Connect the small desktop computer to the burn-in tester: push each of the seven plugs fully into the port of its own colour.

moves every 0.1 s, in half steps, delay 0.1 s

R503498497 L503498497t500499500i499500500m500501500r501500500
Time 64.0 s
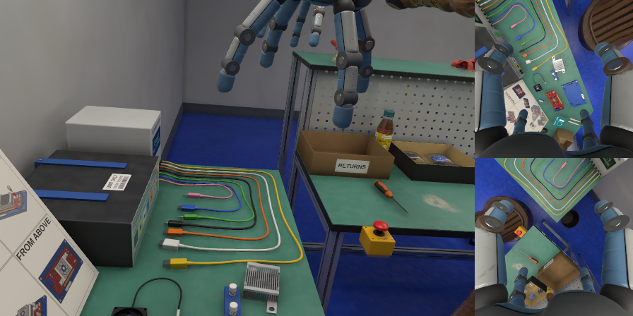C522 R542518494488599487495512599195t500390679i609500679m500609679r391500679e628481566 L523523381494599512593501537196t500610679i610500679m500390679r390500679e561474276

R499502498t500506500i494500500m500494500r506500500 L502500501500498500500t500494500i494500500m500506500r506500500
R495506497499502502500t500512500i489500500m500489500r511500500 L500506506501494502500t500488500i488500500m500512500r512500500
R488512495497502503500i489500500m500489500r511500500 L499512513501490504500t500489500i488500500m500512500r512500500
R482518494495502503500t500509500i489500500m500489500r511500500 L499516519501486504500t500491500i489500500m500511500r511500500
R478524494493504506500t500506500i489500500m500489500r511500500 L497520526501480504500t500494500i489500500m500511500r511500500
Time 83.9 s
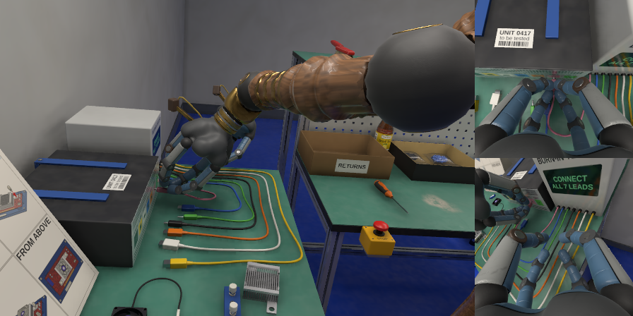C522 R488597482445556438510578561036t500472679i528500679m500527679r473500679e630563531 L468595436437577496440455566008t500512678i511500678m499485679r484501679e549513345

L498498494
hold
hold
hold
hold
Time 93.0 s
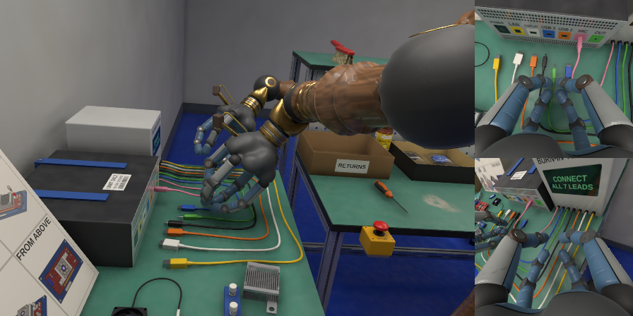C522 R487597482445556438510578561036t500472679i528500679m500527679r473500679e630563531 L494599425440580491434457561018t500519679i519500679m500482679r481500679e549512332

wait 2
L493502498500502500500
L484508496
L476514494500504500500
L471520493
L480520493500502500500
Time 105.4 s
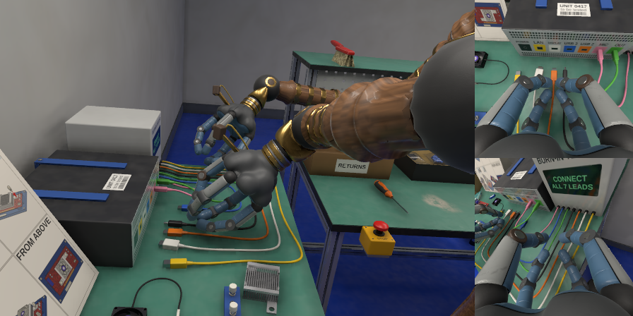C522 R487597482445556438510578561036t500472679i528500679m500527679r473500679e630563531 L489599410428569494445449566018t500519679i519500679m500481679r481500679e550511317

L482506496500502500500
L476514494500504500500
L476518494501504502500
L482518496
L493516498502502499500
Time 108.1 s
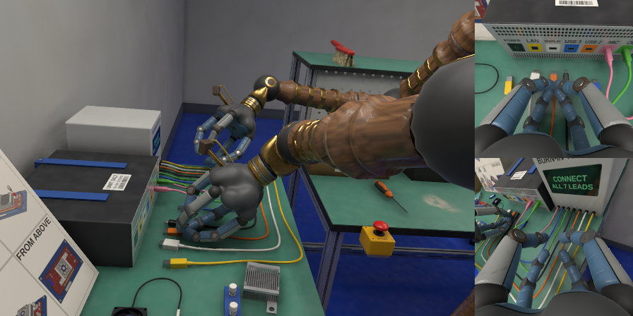C522 R487597482445556438510578561036t500472679i528500679m500527679r473500679e630563531 L483606409429570497447449568006t500513678i512501678m501488678r487502679e551515318

Lt500498499i497499498m499502499r504498498
L501496496
L501494498
L502492499i497500499
L502490499
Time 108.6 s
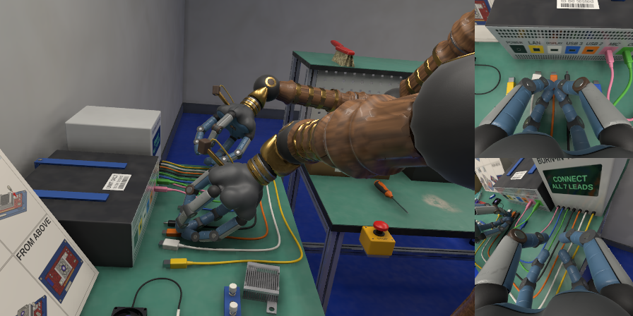C522 R487597482445556438510578561036t500472679i528500679m500527679r473500679e630563531 L482605409428570496447449568006t500512678i512500678m500487678r488500678e551514317

L504490499
L504488499
L504488499
L504490499
L503494497
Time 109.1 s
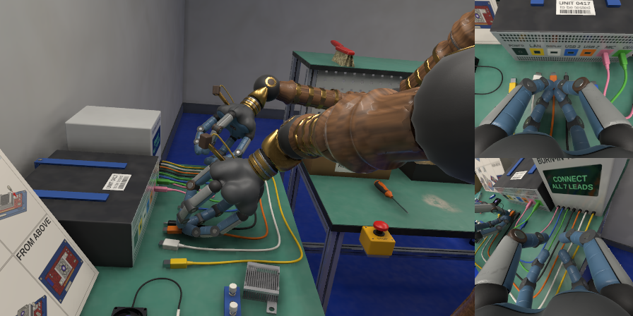C522 R487597482445556438510578561036t500472679i528500679m500527679r473500679e630563531 L483603409428570496447449568006t500512678i512500678m500487678r488500678e550513317

hold
hold
L502498499
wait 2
L502492506
L500486515500502500500
L496486530501506502500e493488527
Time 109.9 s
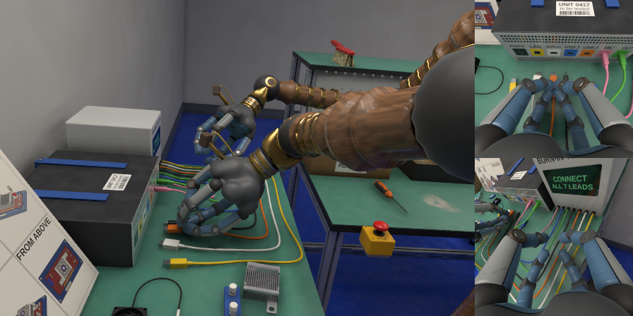C522 R487597482445556438510578561036t500472679i528500679m500527679r473500679e630563531 L483602410428570496447449568006t500512678i512500678m500487678r488500678e550512318

L491488544501508502500
L491490552500510500500
L491492552500510500500
L489490553501510502500
L488490549501508502500
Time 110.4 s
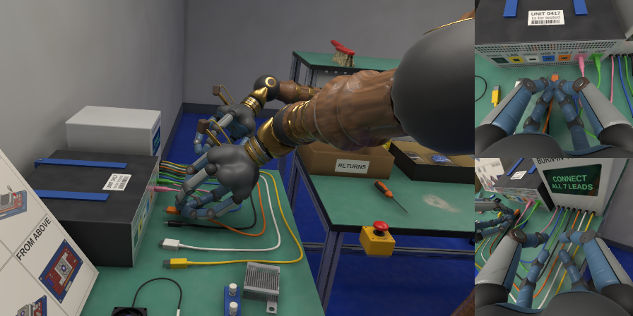C522 R487597482445556438510578561036t500472679i528500679m500527679r473500679e630563531 L480600423428569502453449572006t500512678i512500678m500487678r488500678e548511328

L485488531501500502500
L483486513500490500500
L487488497502484499500
L494494487501484502500
L494496487501490502500
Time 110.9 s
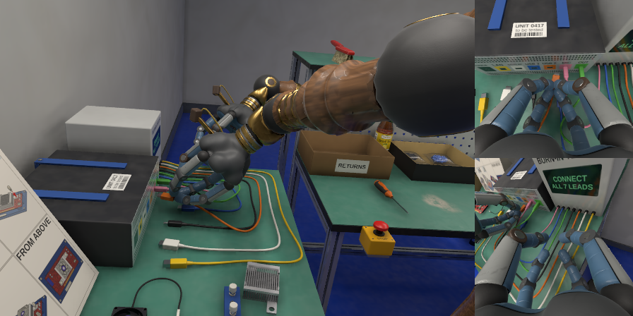C522 R487597482445556438510578561036t500472679i528500679m500527679r473500679e630563531 L475597429428569498449449569006t500512678i512500678m500487678r488500678e548511335

L492496494500496500500
L495496497500498500500
hold
hold
hold
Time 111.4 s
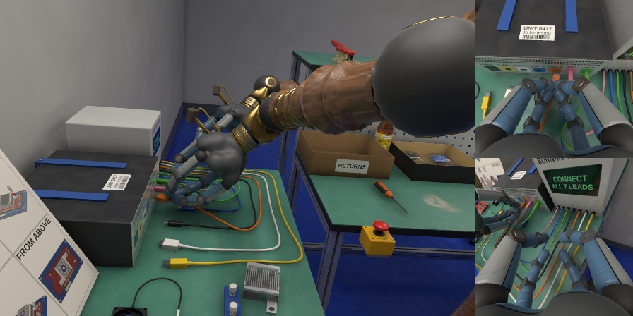C522 R487597482445556438510578561036t500472679i528500679m500527679r473500679e630563531 L474597427427569495446448567006t500512678i512500678m500487678r488500678e548511336

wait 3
L504498501500490500500
L504496501501480502500
L504496501499482502500
L502498499498488501500
L502498499
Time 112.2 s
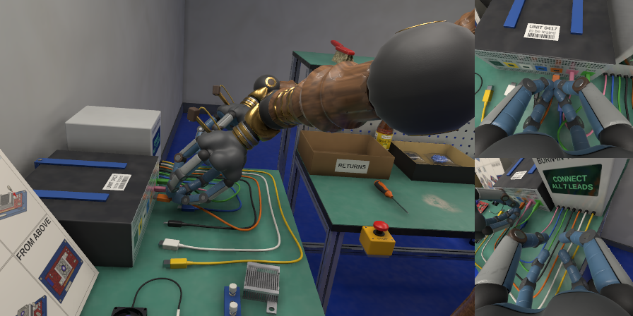C522 R487597482445556438510578561036t500472679i528500679m500527679r473500679e630563531 L474597428428568487440448561006t500512678i512500678m500487678r488500678e549512342

hold
hold
hold
hold
hold
hold
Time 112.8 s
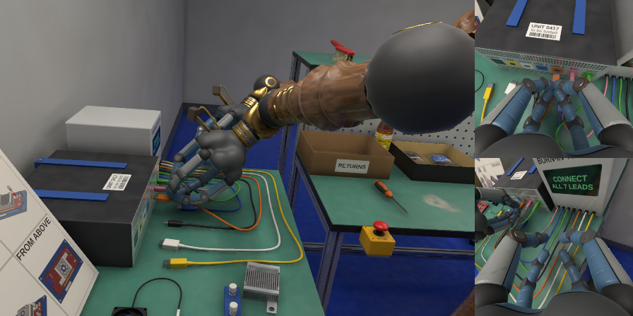C522 R487597482445556438510578561036t500472679i528500679m500527679r473500679e630563531 L474597428428568485439449560006t500512678i512500678m500487678r488500678e549513343

L501498498501498502500
L502498499501496502500
L502498499
L499496498
L498496499
L498498499
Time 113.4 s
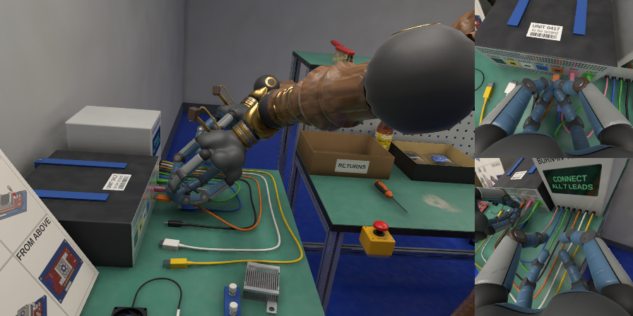C522 R487597482445556438510578561036t500472679i528500679m500527679r473500679e630563531 L474597428428568484438448559006t500512678i512500678m500487678r488500678e549513344

L499498498
L499498498501500502500
L498498499501500504500e499490511
L498496499499500504500e496482518
L495494497500500506500e496484518
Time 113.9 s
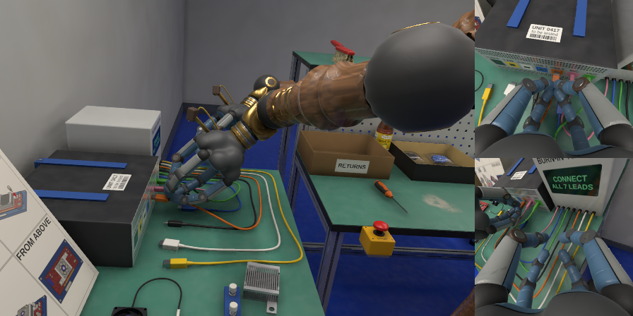C522 R487597482445556438510578561036t500472679i528500679m500527679r473500679e630563531 L473597428427567484439447559006t500512678i512500678m500487678r488500678e549511345

L493496496500500506500e498488515
L492496494498500507500
L492496494498498507500
L490498494500498506500e500496516
L495498497500500506500e499490519
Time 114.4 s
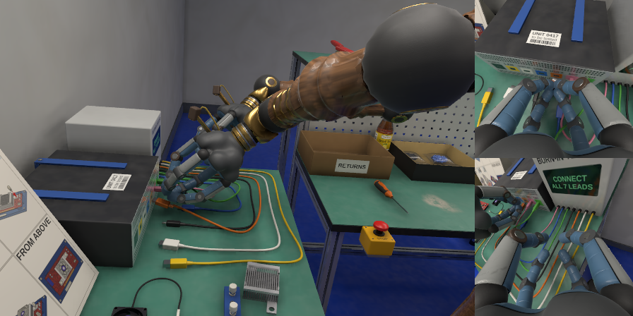C522 R487597482445556438510578561036t500472679i528500679m500527679r473500679e630563531 L471596427424562483442444559006t500512678i512500678m500487678r488499678e548508347

L497494497498500507500e500488515
L497496497498500507500e500490516
L498498499500500506500e502496514
L496498499499500504500
L495498497
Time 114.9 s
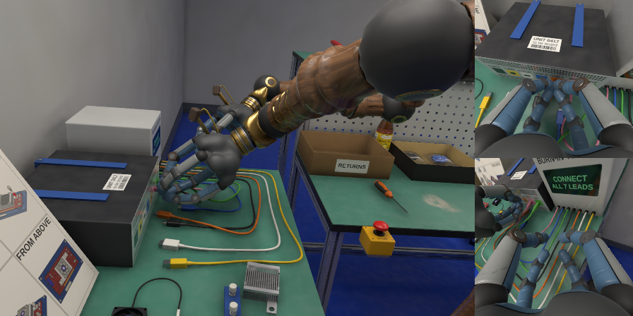C522 R487597482445556438510578561036t500472679i528500679m500527679r473500679e630563531 L469596427420557483445442560006t500512678i512500678m500487678r488500678e548506350

L497498497
hold
hold
L502498499
hold
L504498499
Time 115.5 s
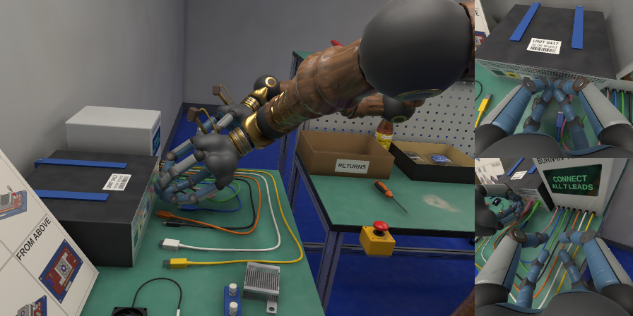C522 R487597482445556438510578561036t500472679i528500679m500527679r473500679e630563531 L468596427420557482445442560006t500512678i512500678m500487678r488500678e548506350

L514494498t500501500i500500499m500501499r501500499
L527492499500502500500t500504500i504500500m500497500r496500500
L539492498501506498500t500506501i507500501m500495501r493500501
L546494494502512493500m500495501
L539496492502516491500
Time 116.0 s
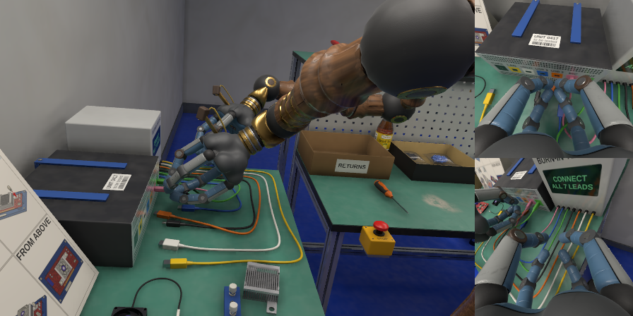C522 R487597482445556438510578561036t500472679i528500679m500527679r473500679e630563531 L476595427420559487447443563015t500518679i517500678m500483679r483500679e547504345

L528498490501518489500
L522500490501520487500
L520498490501520487500
L518498491499518488500
L517500493499514490500
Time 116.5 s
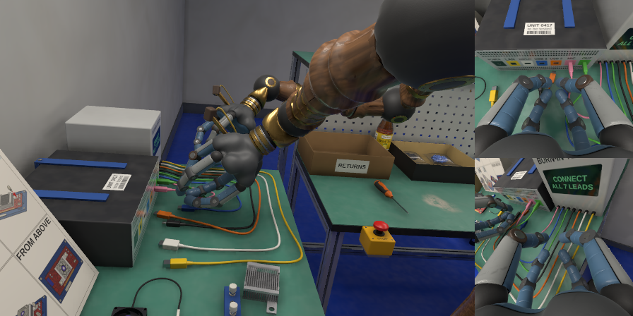C522 R487597482445556438510578561036t500472679i528500679m500527679r473500679e630563531 L482595426426567501453448571018t500519679i519500679m500482679r481500679e546499333

L509498495501510496500
L505498497501506498500
hold
hold
hold
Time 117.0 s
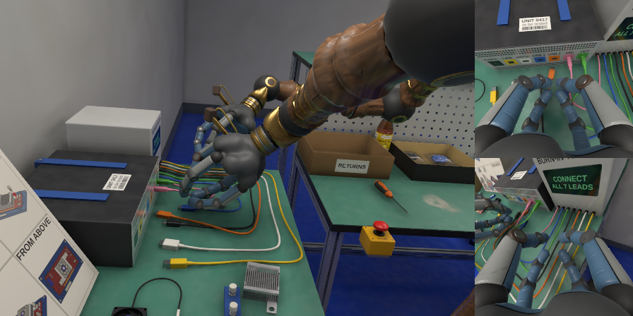C522 R487597482445556438510578561036t500472679i528500679m500527679r473500679e630563531 L483595425428569505456449573018t500519679i519500679m500482679r481500679e546498330

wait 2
L501498487499496496500t500505500i505500500m500495500r495500500
L498498476500494492500t500509500i509500500m500491500r491500500
L493498465501492487500e498484486
L491500459500488484500e499488488
L492510461500488484500
L493522467500492485500
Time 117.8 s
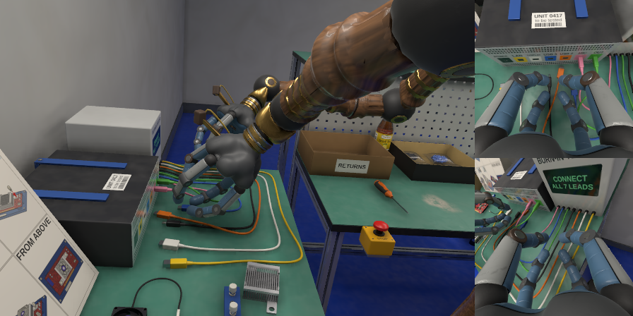C522 R487597482445556438510578561036t500472679i528500679m500527679r473500679e630563531 L481596417436577499445454570035t500527679i527500679m500473679r473500679e546495325

L495526481
L496526493499498498500
L499522498
L502514499
L503508503
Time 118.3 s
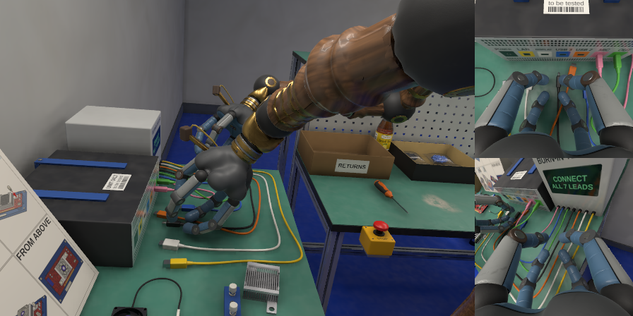C522 R487597482445556438510578561036t500472679i528500679m500527679r473500679e630563531 L480603414440580497440458568035t500527679i527500679m500473679r472500679e546499326

L504504507
L505500511
L505500511
L505500509r499501500
L504498507r498501500
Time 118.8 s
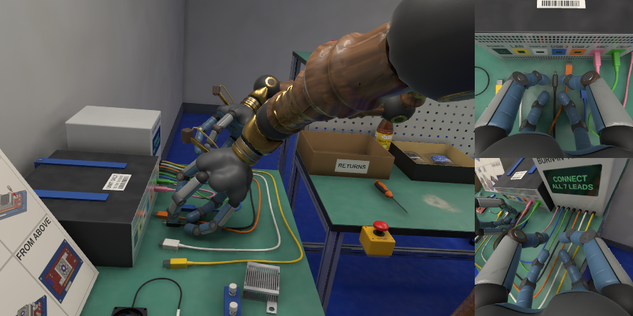C522 R487597482445556438510578561036t500472679i528500679m500527679r473500679e630563531 L481604416440580497440457568035t500527679i527500679m500473679r474499678e546500328

L503492503
L504486499r497501501
L505478495
L507476494r500499500
L505482497r501499500
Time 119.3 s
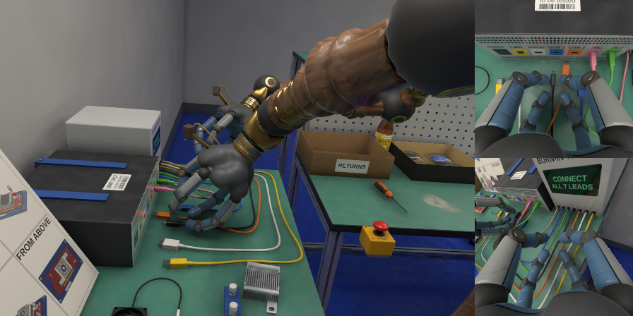C522 R487597482445556438510578561036t500472679i528500679m500527679r473500679e630563531 L481601417440580497440457568035t500527679i527500679m500473679r471501679e546498327

hold
L501498498
hold
L503498495t500497500i497500500m500503500r503500500
L509494479501504502500t500495500i495500500m500505500r505500500
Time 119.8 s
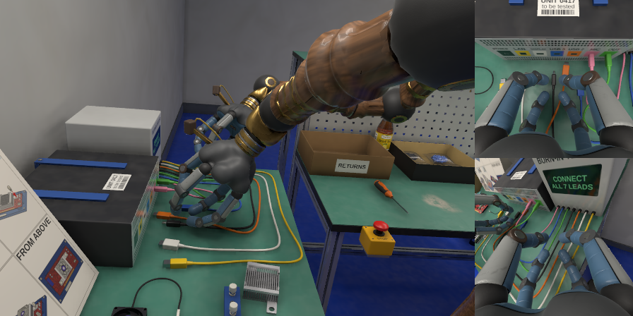C522 R487597482445556438510578561036t500472679i528500679m500527679r473500679e630563531 L482600416440580497440457568035t500527679i527500679m500473679r473500679e546498327

L514490461501508504500t500495500i495500500m500505500r505500500
L521492440500514508500t500495500i494500500m500506500r506500500e506484436
L525496429500516508500t500499499i498500499m500502499r502500499e510482423
L525498431502514506500t500496498i495500497m500505497r505500497e513488426
L520498445502512506500t500498500i497500500m500502500r503500500e513492441
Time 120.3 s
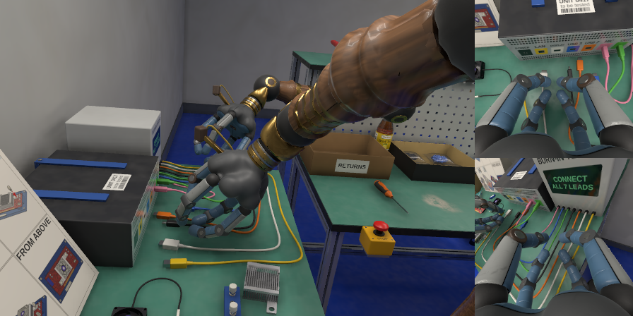C522 R488597482445556438510578561036t500472679i528500679m500527679r473500679e630563531 L487599401435576505451454574022t500521678i520500678m500480678r479500678e548493308

L512500468t500498500i496500499m500503499r504500499
L506500484501504502500i497500499m500503499
Lt500500501i500500501m500500501r500500501
L503498497t500498499i498500499m500502499r502500499
Lr502500499
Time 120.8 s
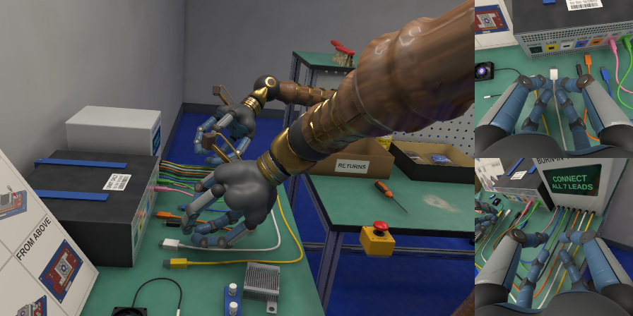C522 R487597482445556438510578561036t500472679i528500679m500527679r473500679e630563531 L488599397434575508456452576018t500519679i518500678m500482678r482500678e550493303

Lt500500501i501500500m500499500r499500500
L501498498t500501501
Li503500502m500498502
Lr499500501
hold
L500498500
L492502500500498500500
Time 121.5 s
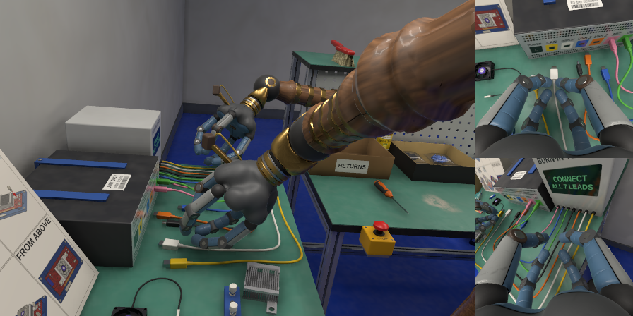C522 R487597482445556438510578561036t500472679i528500679m500527679r473500679e630563531 L488599397434575508455452576018t500518679i519500679m500481679r481500679e550493303

L484508502
L476514504500496500500
L474518505500496500500
L482518501
L491516498
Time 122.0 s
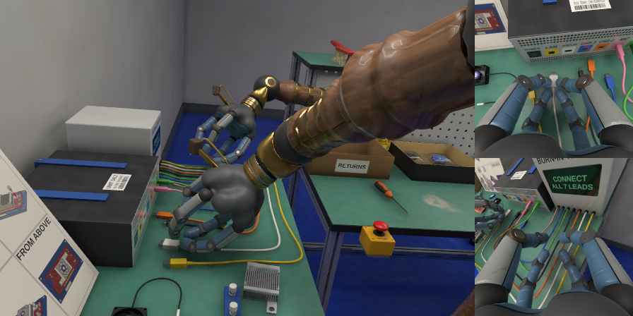C522 R487597482445556438510578561036t500472679i528500679m500527679r473500679e630563531 L482603398434575506453453575018t500518679i519500679m500481679r481500679e549497306

L499508498
hold
hold
L502504499
L502508499t500497500i497500500m500503500r503500500
L502510499t500495500i495500500m500505500r505500500
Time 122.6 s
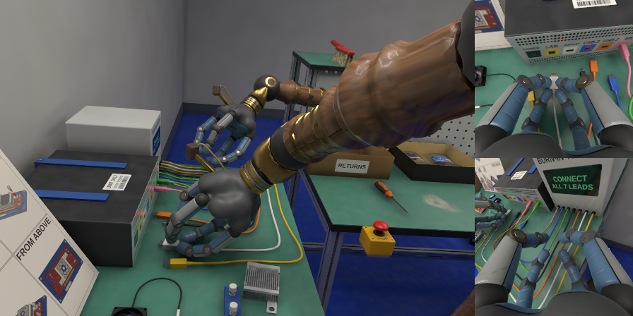C522 R487597482445556438510578561036t500472679i528500679m500527679r473500679e630563531 L482605398434575506453453575018t500518679i519500679m500481679r481500679e549499307

L501508498i494500500m500505500
L501506498t500499499i497500498m499502499r502500499
Lt500497498i494500497m498505498r504499498
hold
Lt500497499
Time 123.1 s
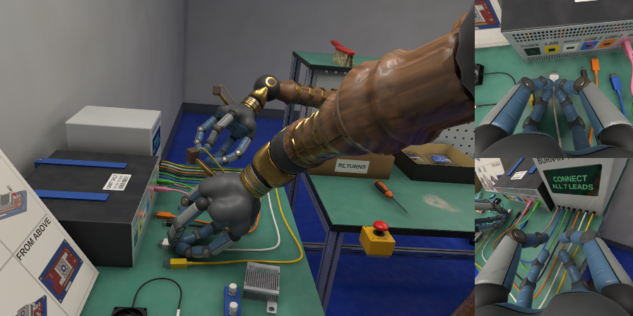C522 R488597482445556438510578561036t500472679i528500679m500527679r473500679e630563531 L482606398434575506453453575007t500514678i514500678m502487678r487502678e549499307

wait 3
L502500499
L502498499
hold
L501496498
hold
L502494499
L502494499
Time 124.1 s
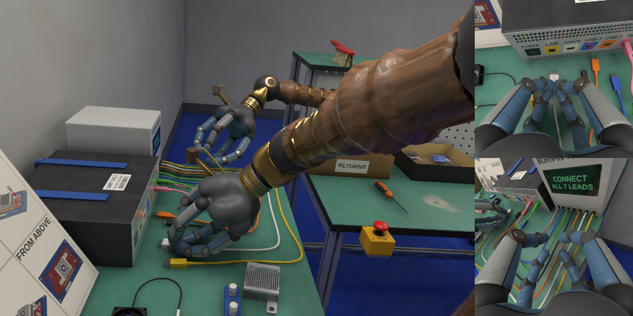C522 R487597482445556438510578561036t500472679i528500679m500527679r473500679e630563531 L482606398434575506453453575006t500513678i513500678m501487678r486502678e549499307

L502494499e496492509
L501492498e497492505
L502488499
L504488499
L503488497
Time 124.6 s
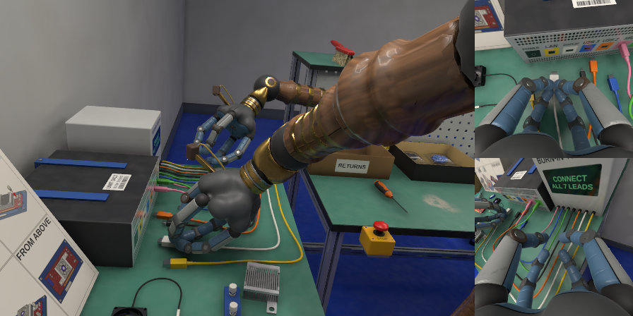C522 R487597482445556438510578561036t500472679i528500679m500527679r473500679e630563531 L482604398434575506453453575006t500513678i513500678m501487678r486502678e549497307

L503490497
hold
L504496499
hold
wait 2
L501492502500496500500
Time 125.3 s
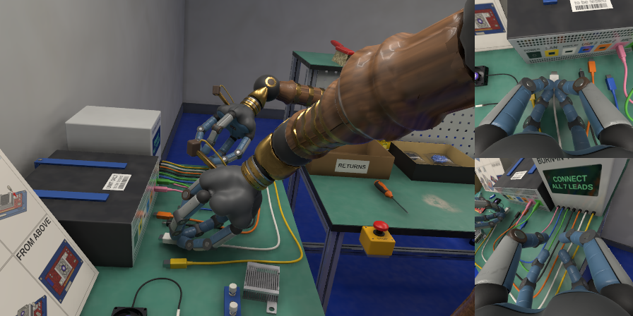C522 R487597482445556438510578561036t500472679i528500679m500527679r473500679e630563531 L482603398434575506453453575006t500513678i513500678m501487678r486502678e549496306

L500486506501494502500
L497482519499490504500
L492482533499486504500
L488484539501486504500
L485486537501488504500
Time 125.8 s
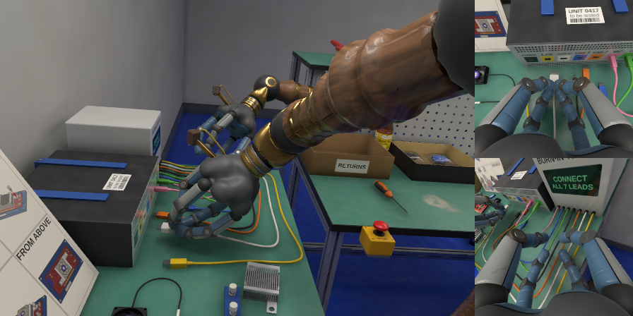C522 R487597482445556438510578561036t500472679i528500679m500527679r473500679e630563531 L480599404432573499447451570006t500513678i512500678m501487678r486502678e547497315

L482490526499490504500e494504547
L479492514499492502500
L483494507
L492496502
hold
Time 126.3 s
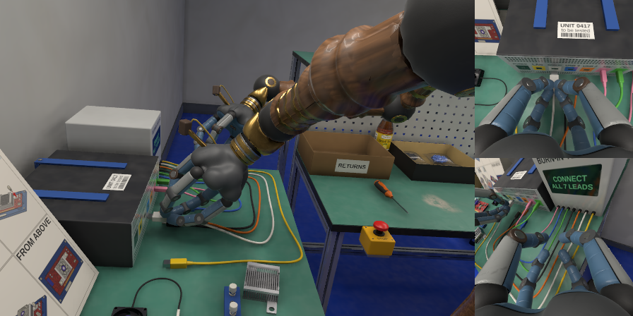C522 R487597482445556438510578561036t500472679i528500679m500527679r473500679e630563531 L475597408431572495444451567006t500513678i512500678m501487678r486502678e546498322

hold
L502498499
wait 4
L501498498
L499498498501500498500
L498498499
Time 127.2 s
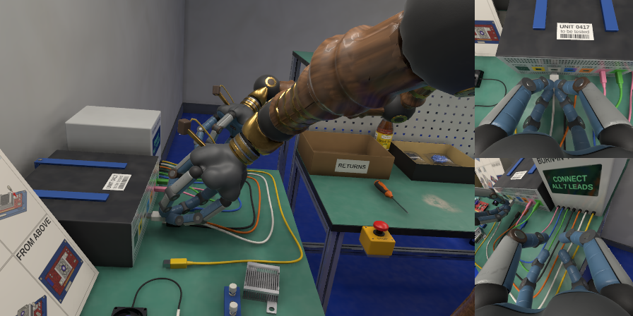C522 R487597482445556438510578561036t500472679i528500679m500527679r473500679e630563531 L474597409431572495444451567006t500513678i512500678m501487678r486502678e546498322

L498498499
L499498498
L499496498
L498496499
L498498499501500502500
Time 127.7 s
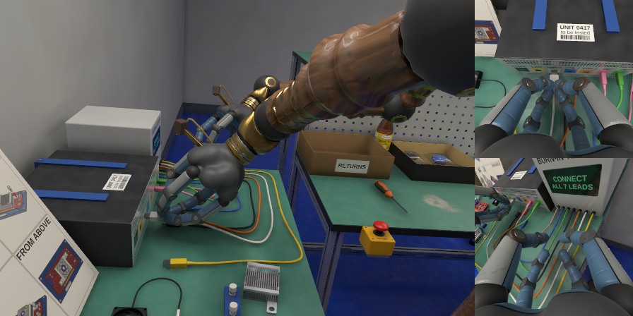C522 R487597482445556438510578561036t500472679i528500679m500527679r473500679e630563531 L473597409432573495443451567006t500513678i512500678m501487678r486502678e546498322

L498498499499500504500
L497496497499500504500
L495496497500500506500
L493496496500500508500r504499498
L493496496500500508500
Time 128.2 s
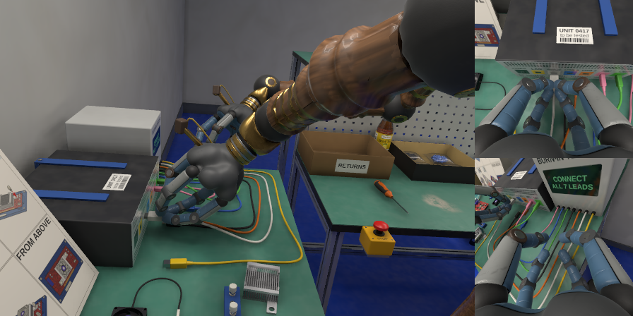C522 R488597482445556438510578561036t500472679i528500679m500527679r473500679e630563531 L472597409429570495445450567007t500512678i512500678m500486679r486501679e546498323

L490496494500500506500
L488496495500500506500
L488496495500500508500
L486496495501500510500
L484496494501498510500
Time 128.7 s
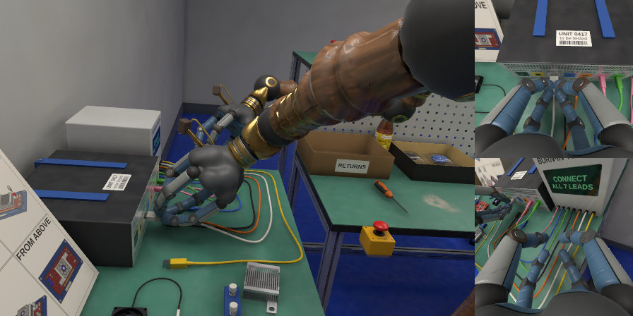C522 R488597482445556438510578561036t500472679i528500679m500527679r473500679e630563531 L472597409426567495448447567009t500512677i512500678m499484680r484499679e546499323

L484496494498498509500r507501497
L486498495500500506500
L484496494
L481496493
hold
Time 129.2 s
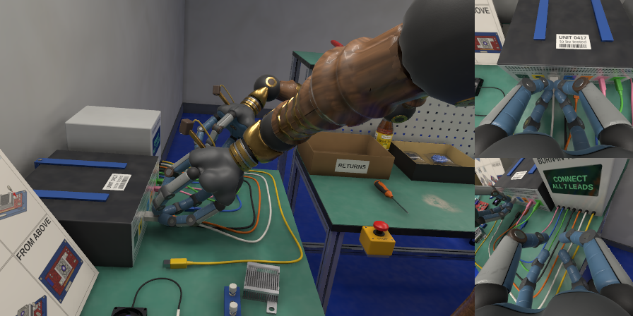C522 R488597482445556438510578561036t500472679i528500679m500527679r473500679e630563531 L471596408424564495450446567010t500512677i512500678m499483680r483498680e547500323

L482498494
hold
hold
L488498495
L495500497
L499500498
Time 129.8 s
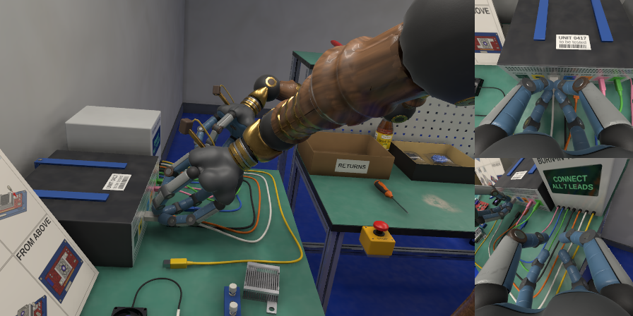C522 R487597482445556438510578561036t500472679i528500679m500527679r473500679e630563531 L471596409424564495450446567010t500512677i512500678m499483680r484498679e546500323

L504500499
Lt500501500i500501500m500505497r504501498
Lt500504501i504500500m499500498r499501499
Lt500506501i507500501m499497499r496500500
Li506500501m499496500r496500500
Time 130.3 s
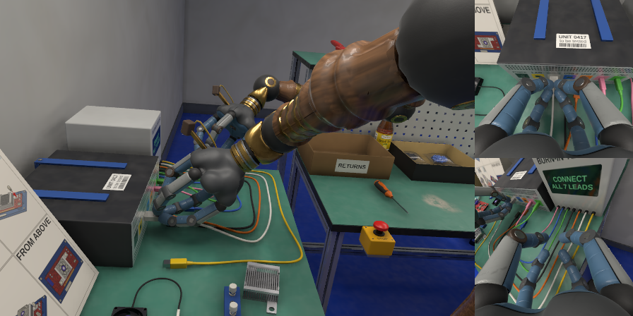C522 R487597482445556438510578561036t500472679i528500679m500527679r473500679e630563531 L471597409423563495451445567012t500515678i515500678m501484678r484500678e546501323

L504498499r496500500
hold
L506490498t500501500r499500500
L510482497
L516478498
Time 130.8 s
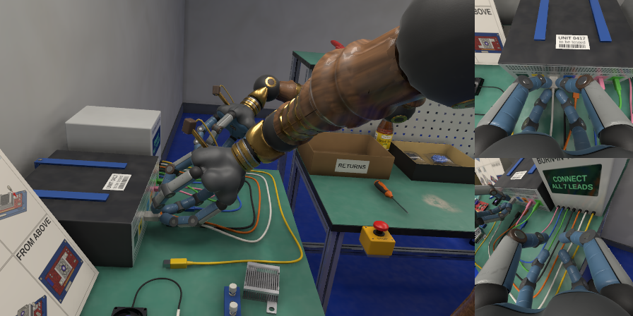C522 R487597482445556438510578561036t500472679i528500679m500527679r473500679e630563531 L472595409423563495451445567018t500519678i518500679m500481679r481500678e546500323

L518480499e497484503
L515486500e498492507
Le500502506
hold
hold
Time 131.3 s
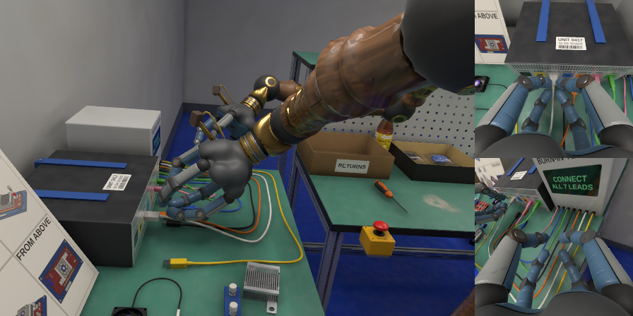C522 R487597482445556438510578561036t500472679i528500679m500527679r473500679e630563531 L474592409423563495451445567019t500519678i518500679m500481679r481500678e546497322

L519498509500502494500
L539500521501504487500
L554512531499504482500m500501500
L557526534501504479500
L539524523500504485500
L517512508
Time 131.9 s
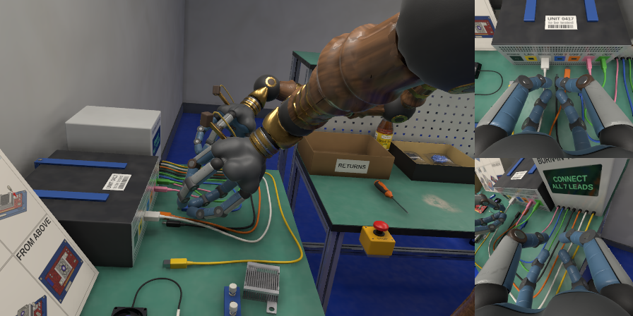C522 R488597482445556438510578561036t500472679i528500679m500527679r473500679e630563531 L486597416432573498446452569018t500519678i519500679m500481679r481500678e546499325

hold
L501500498
hold
hold
hold
L493504498
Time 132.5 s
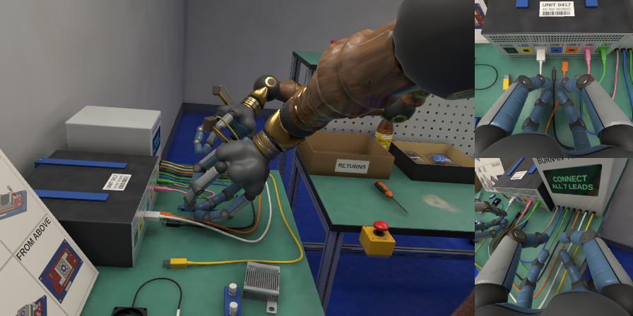C522 R487597482445556438510578561036t500472679i528500679m500527679r473500679e630563531 L487598417433574498446453569018t500519678i519500679m500482679r481500678e546499325

L482510496501502498500e499498504
L474516497501504498500e500504506
L470520498499504498500
L479522497
L491518498
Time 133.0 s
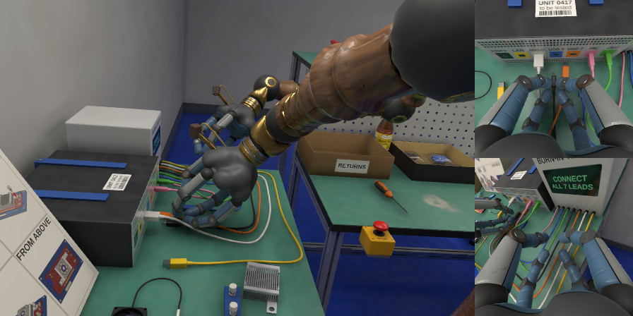C522 R487597482445556438510578561036t500472679i528500679m500527679r473500679e630563531 L480603416434575499446454570018t500519678i519500679m500482679r481500678e546501327

L499508498
hold
Lm500499500
L501498498
hold
L501504498m499498500
L501508498t500498500i498500500m499502500r502500500
